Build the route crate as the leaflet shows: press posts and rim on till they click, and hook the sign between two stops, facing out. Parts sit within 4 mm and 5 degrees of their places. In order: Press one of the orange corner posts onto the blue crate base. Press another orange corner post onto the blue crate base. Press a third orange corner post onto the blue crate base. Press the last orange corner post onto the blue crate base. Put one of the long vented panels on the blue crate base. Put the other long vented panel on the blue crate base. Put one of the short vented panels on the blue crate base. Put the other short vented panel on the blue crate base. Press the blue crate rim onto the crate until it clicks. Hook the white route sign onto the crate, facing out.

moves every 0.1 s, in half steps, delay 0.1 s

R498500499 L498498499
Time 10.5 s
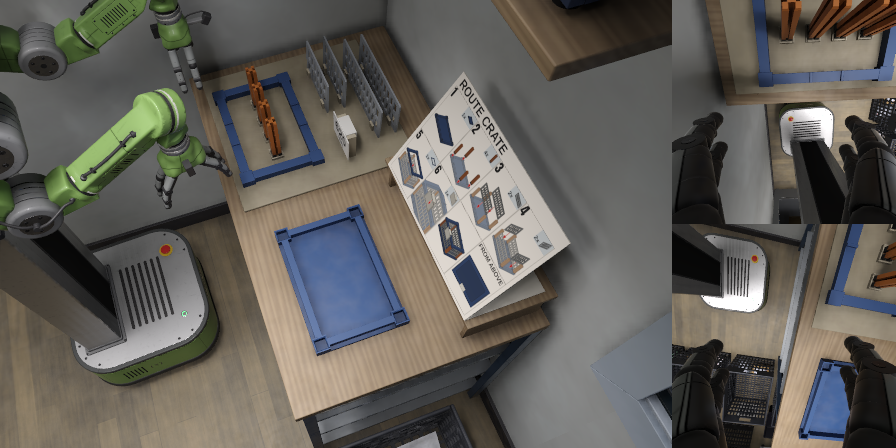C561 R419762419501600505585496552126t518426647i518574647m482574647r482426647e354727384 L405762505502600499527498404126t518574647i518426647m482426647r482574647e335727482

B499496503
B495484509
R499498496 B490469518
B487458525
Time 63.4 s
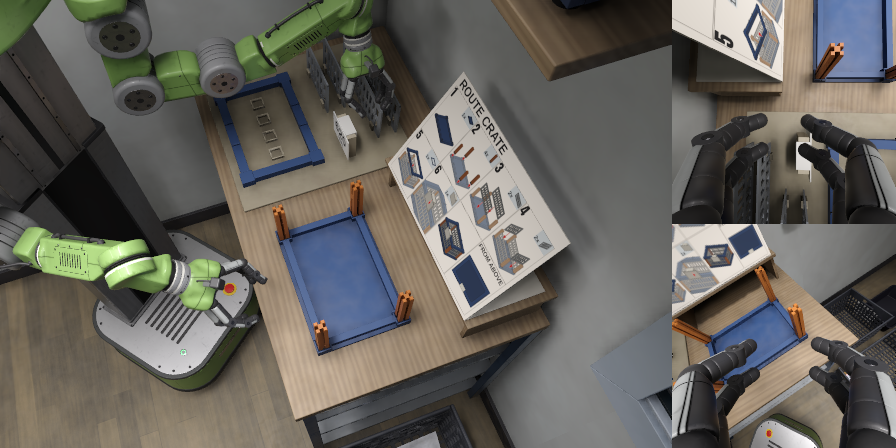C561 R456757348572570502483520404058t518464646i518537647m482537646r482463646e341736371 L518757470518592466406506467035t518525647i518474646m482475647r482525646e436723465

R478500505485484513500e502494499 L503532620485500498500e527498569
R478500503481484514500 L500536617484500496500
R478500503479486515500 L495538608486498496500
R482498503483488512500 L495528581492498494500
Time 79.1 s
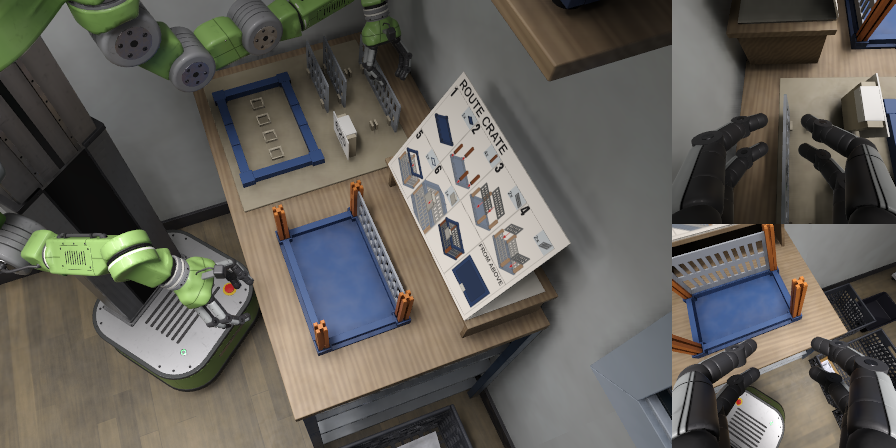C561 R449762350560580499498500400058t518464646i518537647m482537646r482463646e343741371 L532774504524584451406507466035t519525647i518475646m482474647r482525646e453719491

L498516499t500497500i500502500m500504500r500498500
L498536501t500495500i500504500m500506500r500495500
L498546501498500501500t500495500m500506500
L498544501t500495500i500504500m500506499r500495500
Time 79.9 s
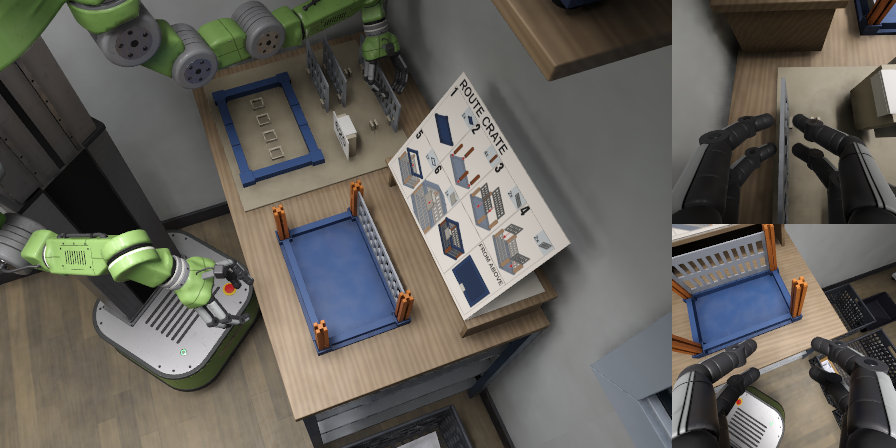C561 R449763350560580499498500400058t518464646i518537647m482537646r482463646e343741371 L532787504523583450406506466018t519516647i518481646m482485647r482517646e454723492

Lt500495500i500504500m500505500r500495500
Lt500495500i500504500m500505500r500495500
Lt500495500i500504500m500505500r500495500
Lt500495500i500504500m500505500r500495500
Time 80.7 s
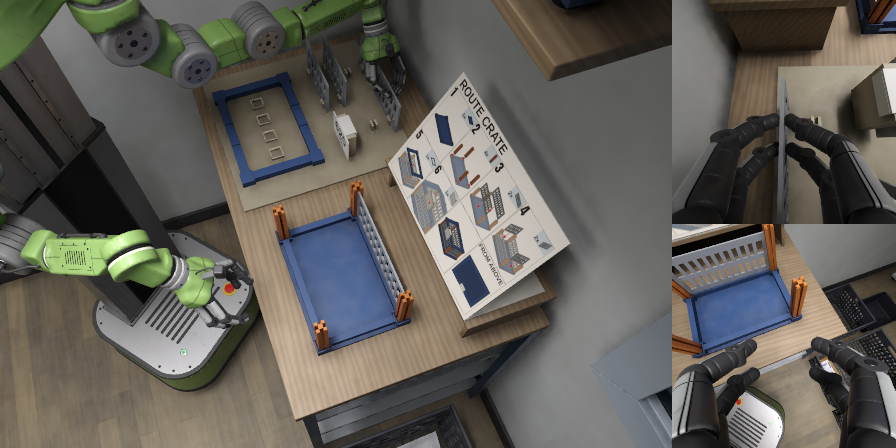C561 R449762350560580499498500400058t518464646i518537647m482537646r482463646e343741371 L532787504524583450406506466002t519507647i518489647m482491648r482509647e454723492

Lt500480490i500524486m500527484r500473485
Lt500480488i500526484m500530481r500471483
Li500526485m500529482r500472484
Lt500481489
Lr500473484
hold
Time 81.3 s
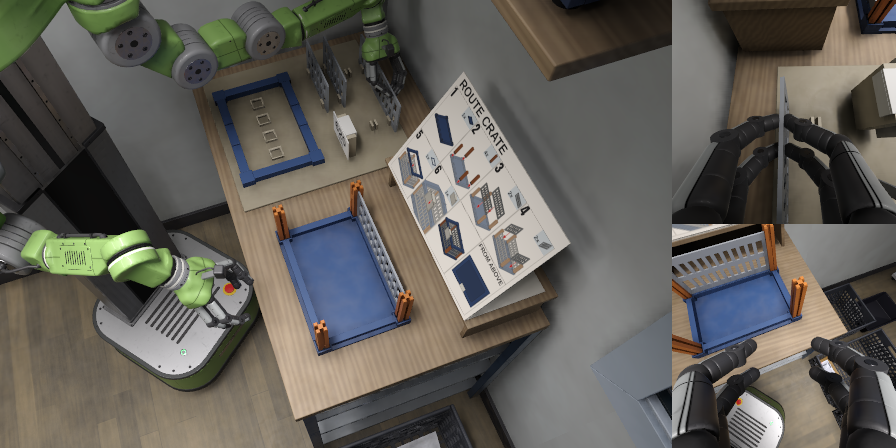C561 R449762350560580499498500400058t518464646i518537647m482537646r482463646e343741371 L532787504523583450406506466000t519505646i518490646m482493647r482507646e454723492

L498486501
L498464501
Re502498499 L498432499e497488497
L496396499e497476497
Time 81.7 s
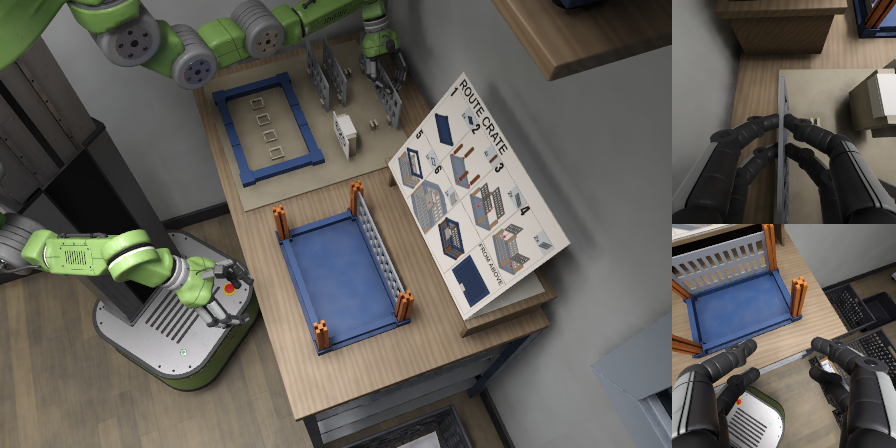C561 R450763350560580498498500400058t518464646i518537647m482537646r482463646e343741371 L532782504524583450406506466000t519505646i518490646m482493647r482507646e454722492

L496374499
L498364499
L487382479500500500500
R498498499 L472408444
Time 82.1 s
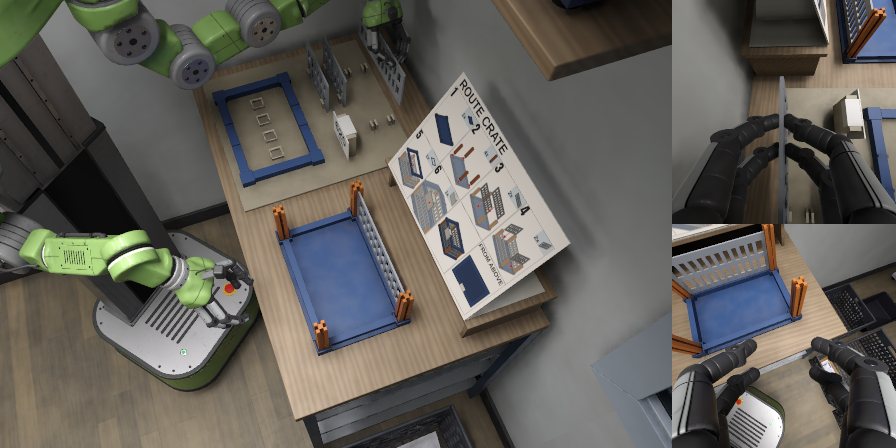C561 R449763350560580498498500400058t518464646i518537647m482537646r482463646e343740371 L532756504525583451406507466000t519505646i518490646m482493647r482507646e453713491

L455444409500502500500
L447474389
L444492379499504498500
L446498377
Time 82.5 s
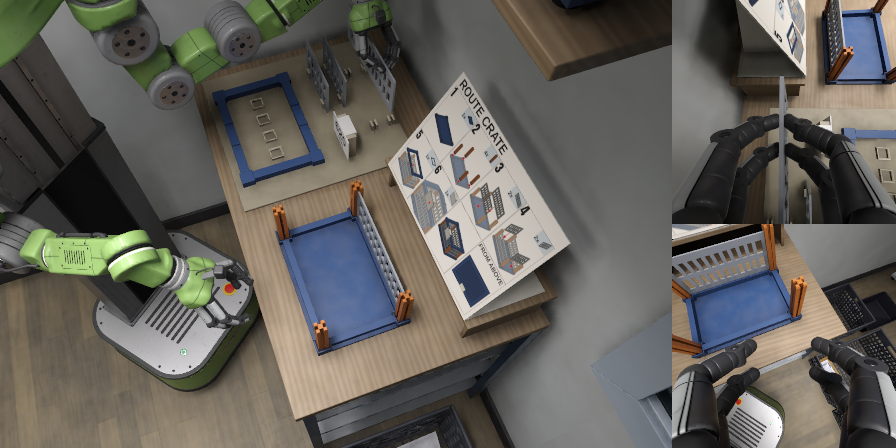C561 R449763349560580498498500400058t518464646i518537647m482537646r482463646e343740371 L524746487526584452407509465000t519504646i518490646m482493647r482507646e443712480

L449498375
L452498377496502501500
L453500374
L456502371496504501500
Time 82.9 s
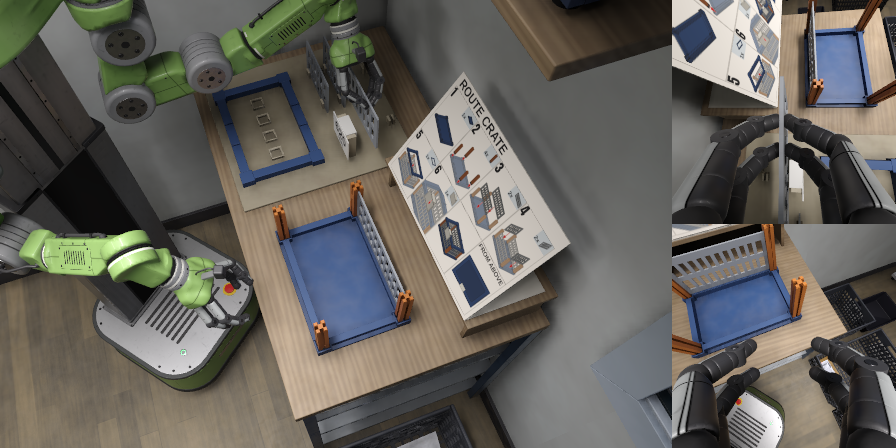C561 R449762349560580498498500400058t518464646i518537647m482537646r482463646e343740371 L513746458527583451407510466000t519504646i518490646m482493647r482507646e429720465

L458500371
L460498370497502503500
L461498372495502506500
L461498372
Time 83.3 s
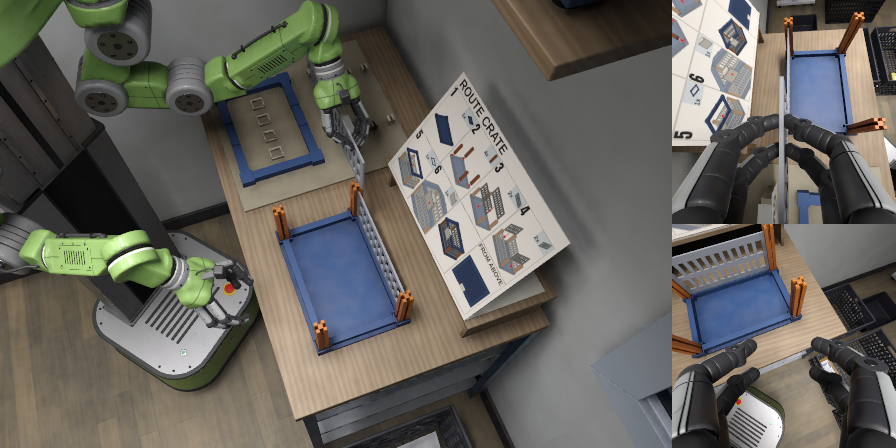C561 R449763349560580498498500400058t518464646i518537647m482537646r482463646e343740371 L504746430525583450406509467000t519504646i518490646m482493647r482507646e420727456

L460498370497502503500
L460498370
L459500372
L457498373498502501500
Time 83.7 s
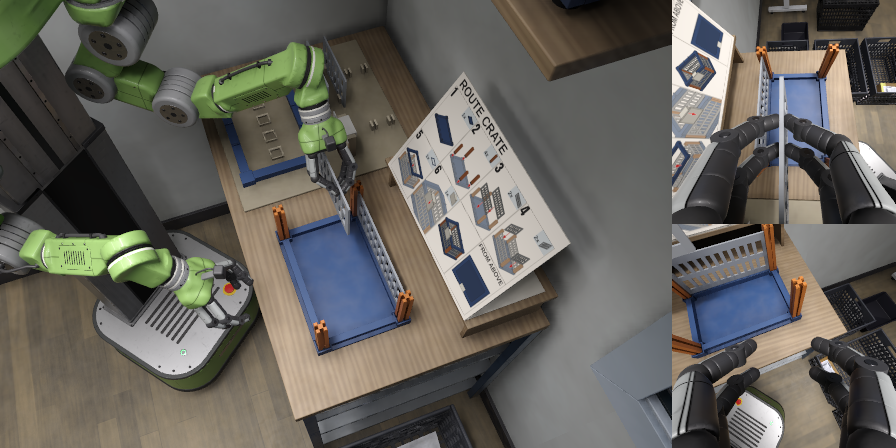C561 R449763349560580498498500400058t518464646i518537647m482537646r482463646e343740371 L498746405523583449406507467000t519504646i518490646m482493647r482507646e416729450

L454498372
L453500372498502501500t500482490m500530481
L453502381
L458502391
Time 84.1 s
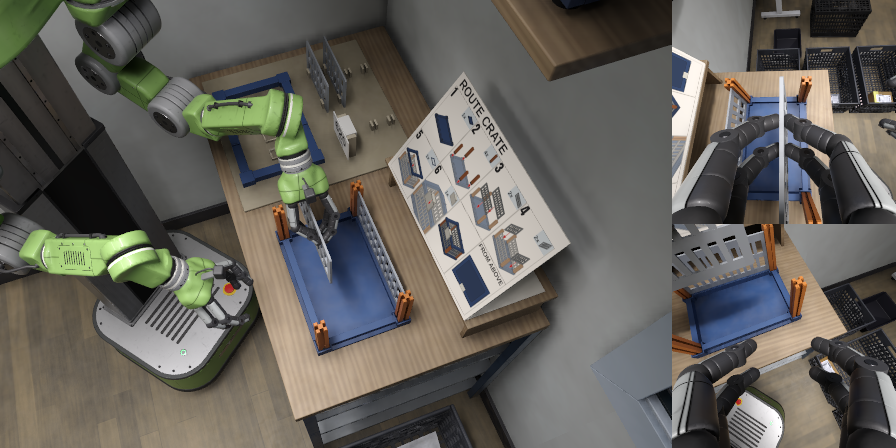C561 R449763349560580498498500400058t518464646i518537647m482537646r482463646e343740371 L487746374522583449405506468000t519505646i518490646m482493647r482507646e415730444

L467508418
L479516452
L489516478
L494508494
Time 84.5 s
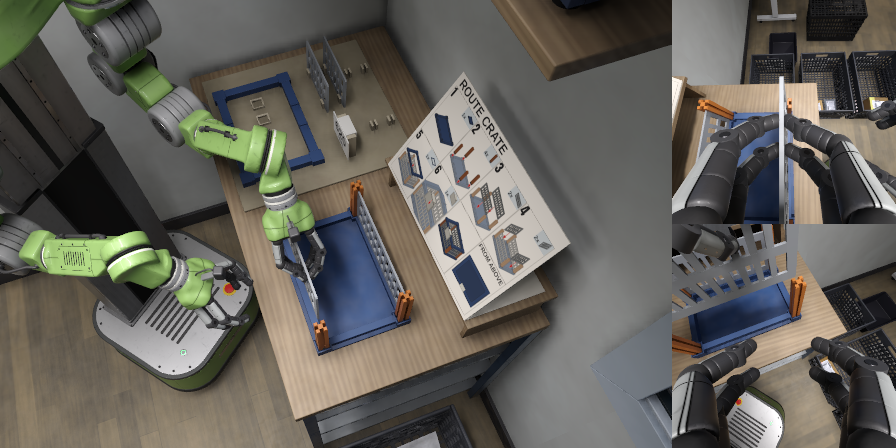C561 R449763349560580499498500400058t518464646i518537647m482537646r482463646e343740371 L482749359522583448405506468000t519505646i518490646m482493647r482507646e416730438

hold
hold
hold
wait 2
L499498504
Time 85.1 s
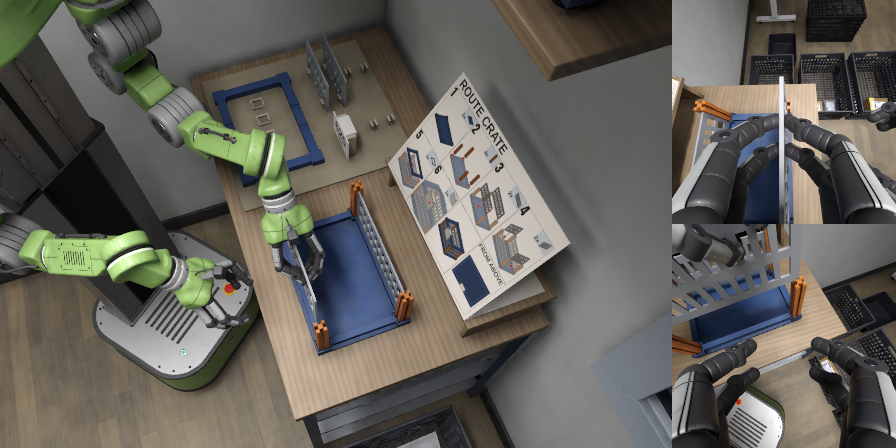C561 R449763349560580499498500400058t518464646i518537647m482537646r482463646e343740371 L482750358522582448405506469000t519505646i518490646m482493647r482507646e416730438

hold
hold
L496500501
hold
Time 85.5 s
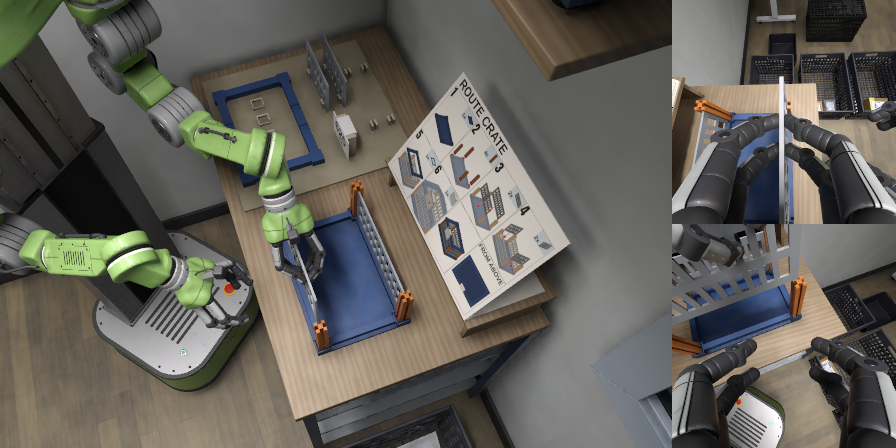C561 R449762349560580499498500400058t518464646i518537647m482537646r482463646e343740371 L482750359522582448405506469000t519505646i518490646m482493647r482507646e416730438

L498498501
L499498498
L501498498501500498500
Re500498500 L499500498e505512494
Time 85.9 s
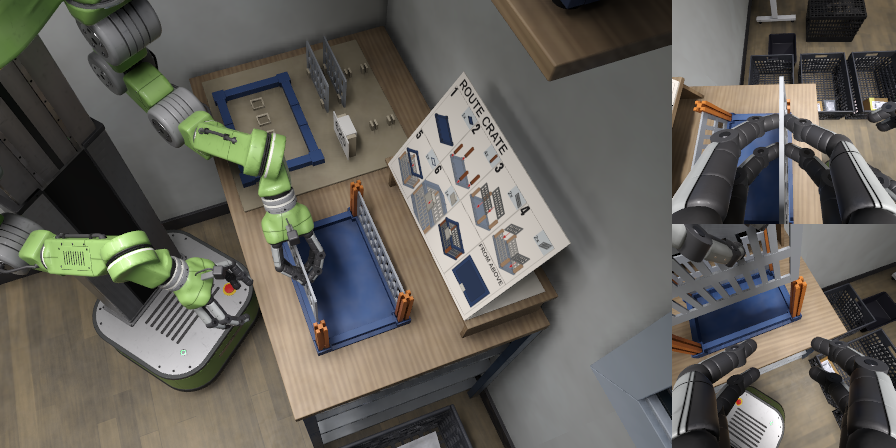C561 R449762349560580499498500400058t518464646i518537647m482537646r482463646e343740371 L482750358523582448405506469000t519505646i518490646m482493647r482507646e416730438

Re500496500 L500502500501500498500e505516494
L499506502
L497508503
L497510503
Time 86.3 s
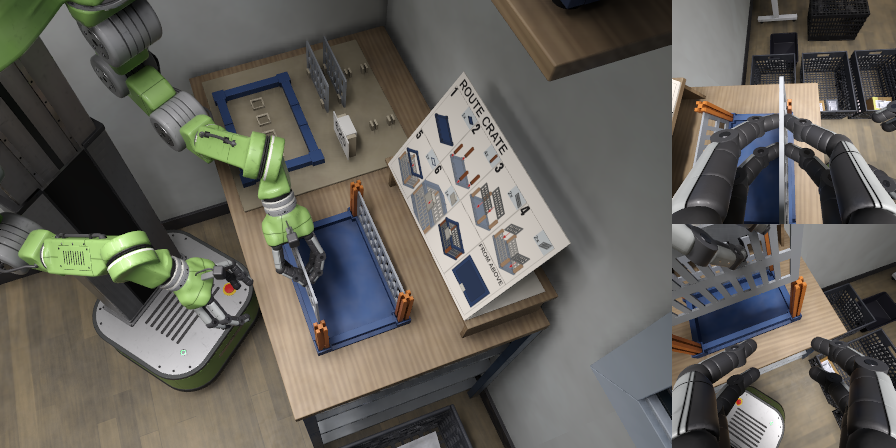C561 R449762349560580499498500400058t518464646i518537647m482537646r482463646e343740371 L482751358524582449405508469000t519505646i518490646m482493647r482507646e416733438

L497508503
L497506505
L498504507
L497504505
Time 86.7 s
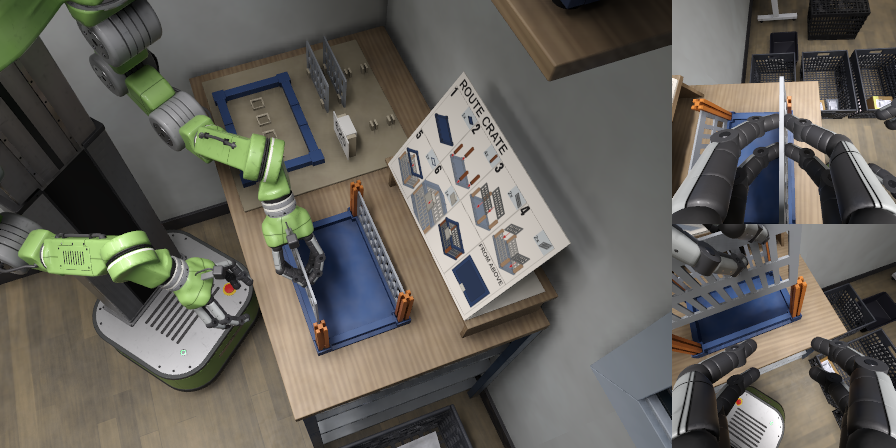C561 R449762349560580499498500400058t518464646i518537647m482537646r482463646e342740371 L482753359524582449405508469000t519505646i518490646m482493647r482507646e416734438

L498508501502500501500
L499514496505500503500i500527484
L499516496504500501500
L499510498
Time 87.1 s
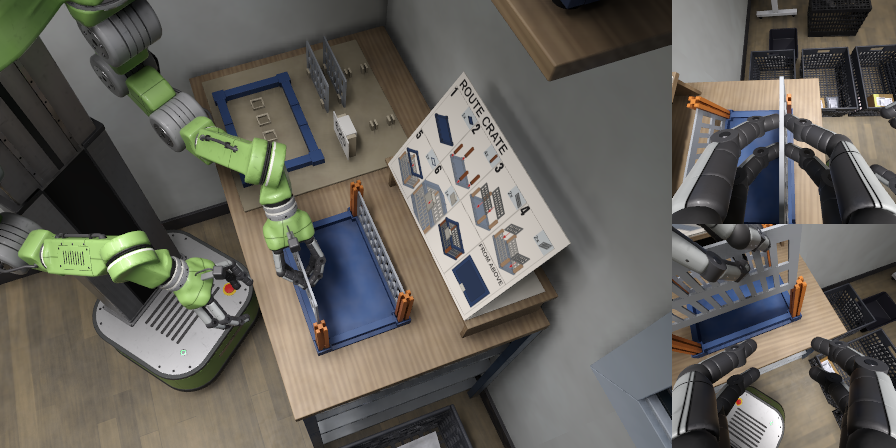C561 R449762349560580499498500400058t518464646i518537647m482537646r482463646e342740371 L482755359523583450405507469000t519505646i518490646m482493647r482507646e416734438

hold
hold
L499514502
L499532502
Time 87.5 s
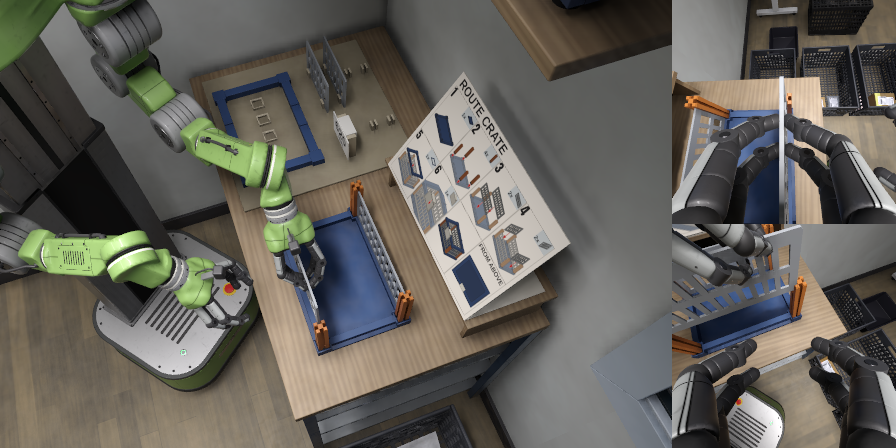C561 R449762349560580499498500400058t518464646i518537647m482537646r482463646e342740371 L482757358523584450405508469000t519505646i518490645m482493647r482507646e416734438

L498554501
L498566501
L498572501
L498570501500500500500t499483491
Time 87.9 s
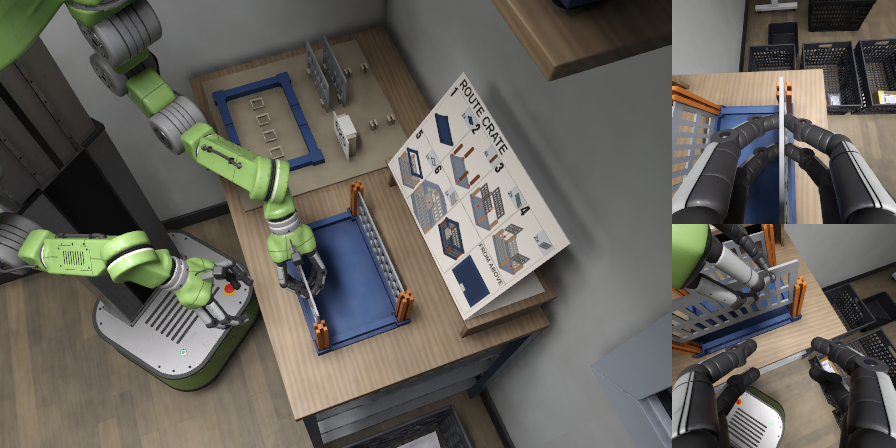C561 R449763349560580499498500400058t518464646i518537647m482537646r482463646e342740371 L482770358523584451405507469000t519505646i518490645m482493647r482507646e414738439

L498560501
L499548502
L499532502
L496518501
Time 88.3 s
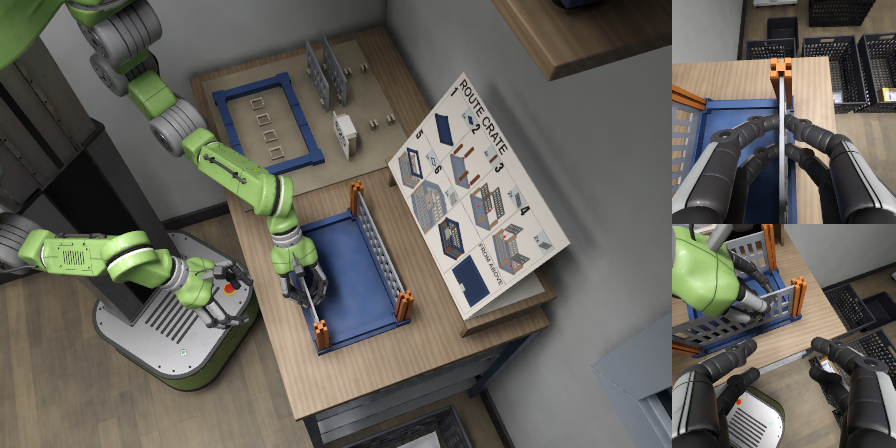C561 R449762349560580499498500400058t518464646i518537647m482537646r482463646e342740371 L482782358523584451405507469000t518505646i518491645m482493647r482507646e413743441

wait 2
Lt500487493i500521489m500523487r500479489
L498498501t500495498i500507497m500508496r500493497
Lt500501500i500499500m500499500r500501500
Lt500501500i500499500m500499500r500501500
Lt500502500i500499500m500499500r500501500
L498496501t500502500i500499500m500499500r500502500
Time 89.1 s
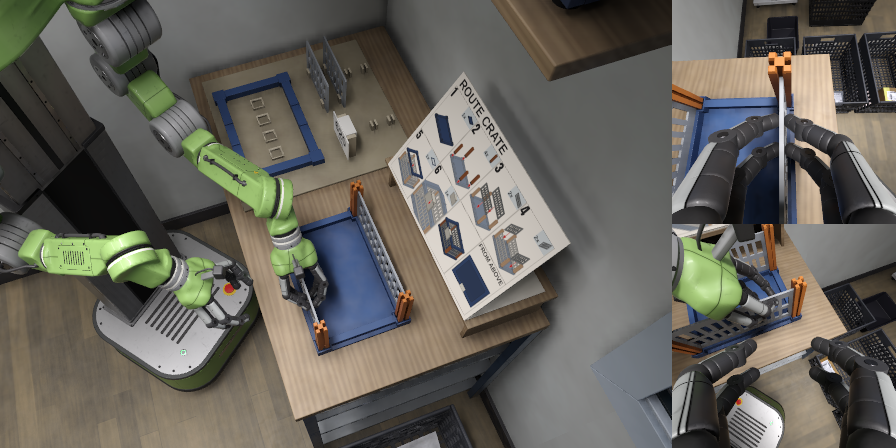C561 R449762349560580499498500400058t518464646i518537647m482537646r482463646e342740371 L482783358523584451405508469003t518507646i518488646m482490647r482509646e412744441

L498478501t500507500i500495500m500494500r500506500
L499454502t500512500i500487500m500488499r500511500
L493422511498494501500t500516500i500484500m500485499r500515500
L484404522496486501500i500489500r500511500
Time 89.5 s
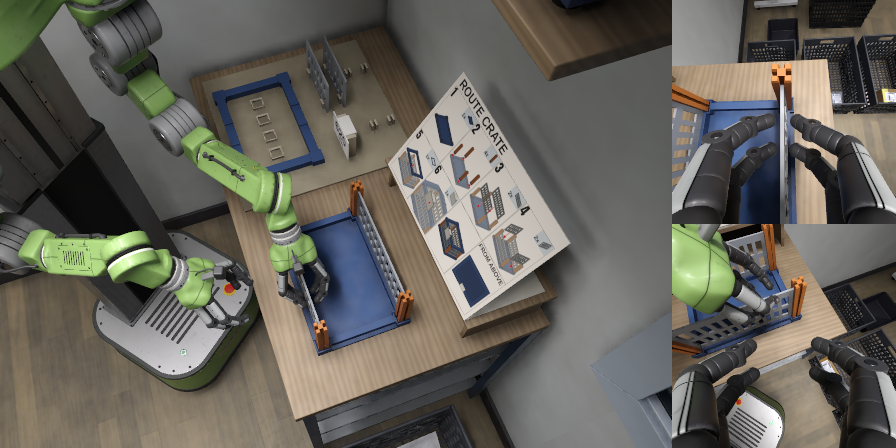C561 R449763349560580499498500400058t518464646i518537647m482537646r482463646e342740371 L482777358523584451405508468021t518517646i518480646m482483647r482517646e413742441

L466428546494472502500i500496500m500494500
L450466568490458503500i500501500
L447486573490454503500
L453494565490458503500
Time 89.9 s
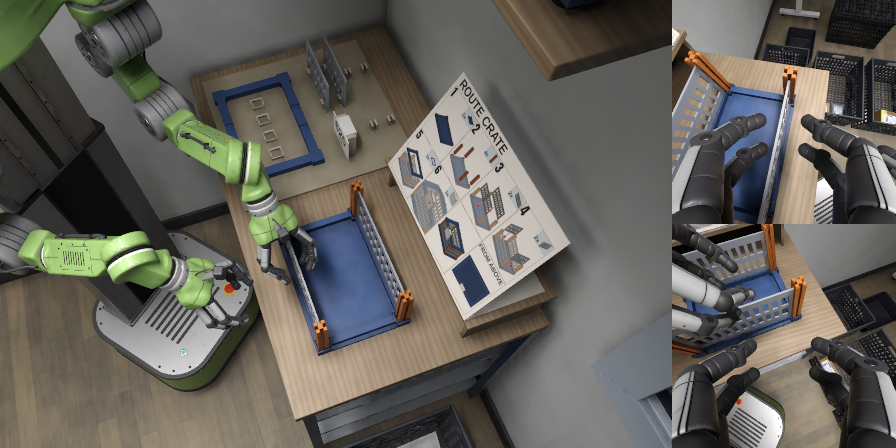C561 R449763349560580499498500400058t518464646i518537647m482537646r482463646e342740371 L474764369534581452416504446036t518525646i518474646m482475646r482525646e404739449

L468498545492470502500
L481500527497482503500
L491500511
hold
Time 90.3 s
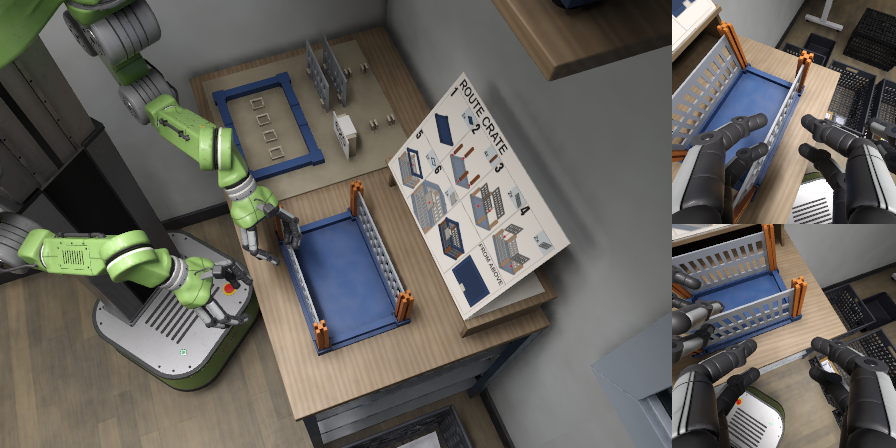C561 R449762349560580499498500400058t518464646i518537647m482537646r482463646e343740371 L468763378541580456428500431035t518525646i518474646m482475646r482525646e394739459

hold
hold
hold
B500501504
B499502512
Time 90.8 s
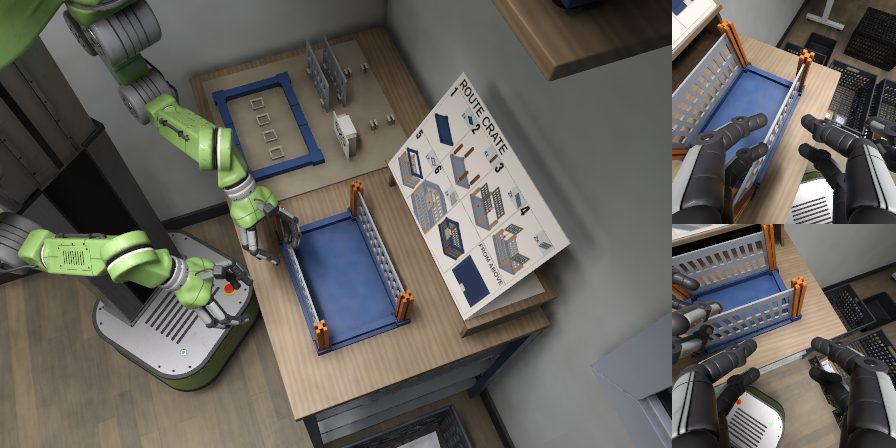C561 R449762349560580499498500400058t518464646i518537647m482537646r482463646e343740371 L468763378541580456428500431035t518525646i518474646m482475646r482525646e394738459

B499503522
B498504532
B498505540
B497506548
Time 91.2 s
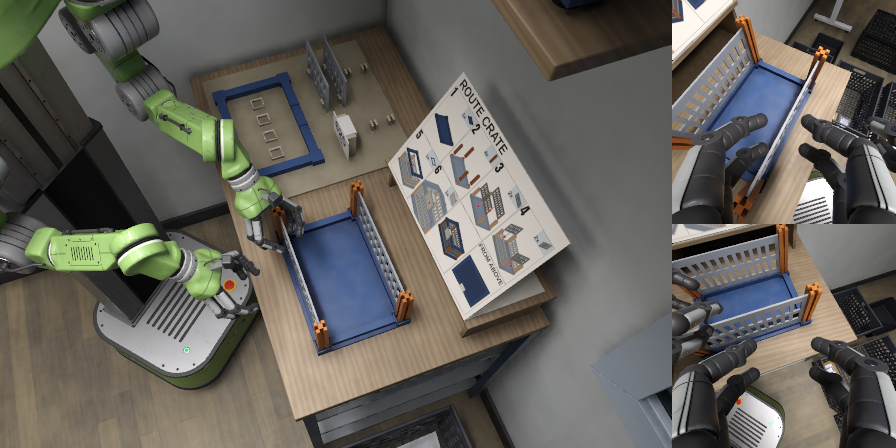C561 R454763356560580502504500400058t518464646i518537647m482537646r482463646e346740371 L471763386544580459432500427035t518525646i518474646m482475646r482525646e392738463

B497507555
B496508562
B496508567
B496509573
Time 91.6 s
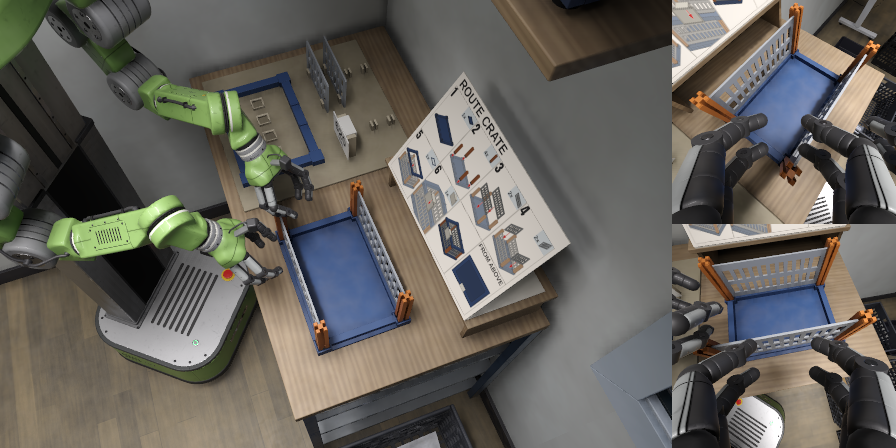C561 R462762373559580511518500402058t518464646i518537647m482537646r482463646e355740374 L475763405549580466443500418035t518525646i518474646m482475646r482525646e385738471

B496510576
B495510579
B495510581
B495510581
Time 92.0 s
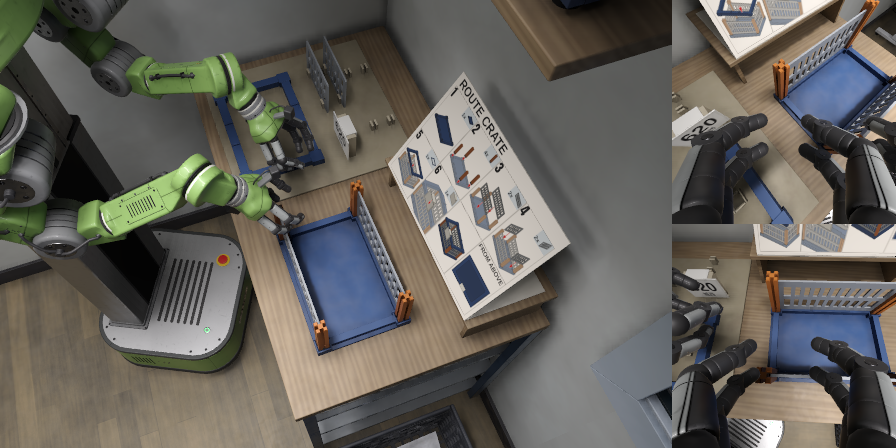C561 R471763407554580525542500409058t518464646i518537647m482537646r482463646e366740379 L476763441556580479465500406035t518525646i518474646m482475646r482525646e373738481

B495510580
L498498501 B495510579
B495510577
B496509573
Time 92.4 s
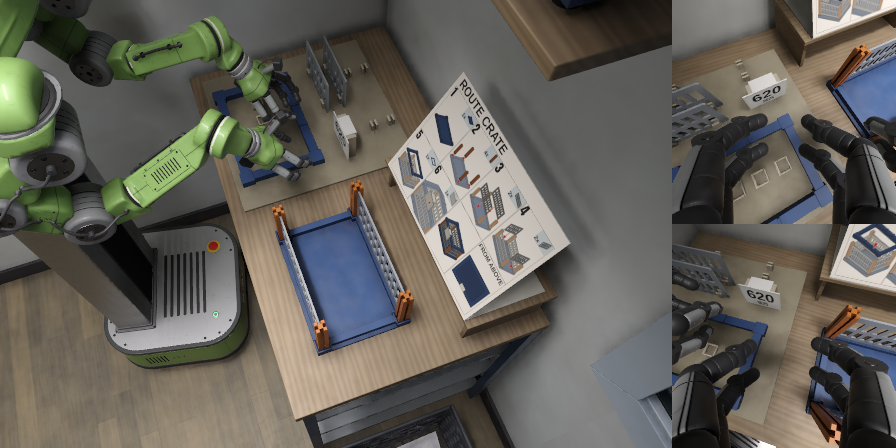C561 R472762440547580538563500422058t518464646i518537647m482537646r482463646e376740387 L468763474560580493489500401035t518525646i518474646m482475646r482525646e358738488

B496508568
B496508562
B497507556
B498506548
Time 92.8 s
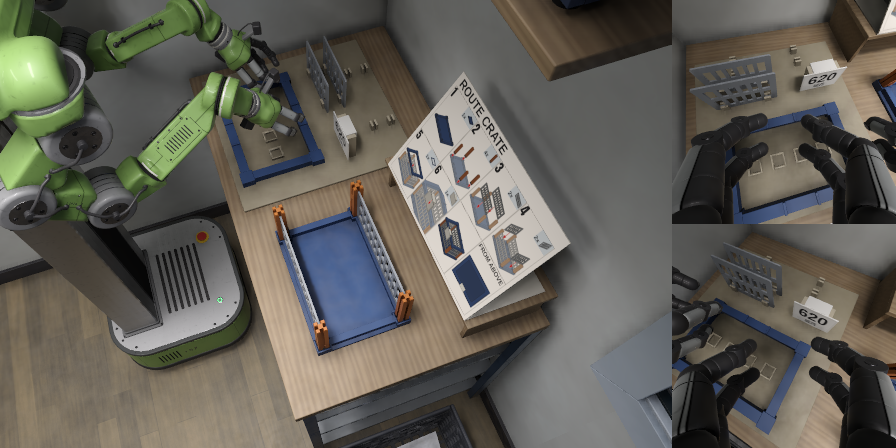C561 R465763468538580546578500437058t518464646i518537647m482537646r482463646e383740396 L455763500560580506510500401035t518525646i518474646m482475646r482525646e345738491

B498505541
B498505532
B498503523
B499502514
